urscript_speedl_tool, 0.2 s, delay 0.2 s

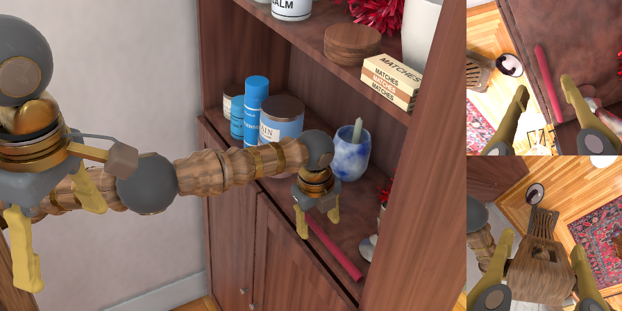R -183 383 342, 0 100 0, -35 0 -94, 100. L 173 709 676, 16 98 10, 89 -18 41, 58. Camera 1697, 0 62 79, 100 0 0

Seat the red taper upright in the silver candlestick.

speedl(in_tool([0.000, 0.000, 0.000, 0.00, 0.00, 0.00]), a=5) # right
rq_move(0) # right
speedl(in_tool([0.001, 0.000, 0.006, 0.00, 0.00, 0.00]), a=5) # left
rq_move(107) # left
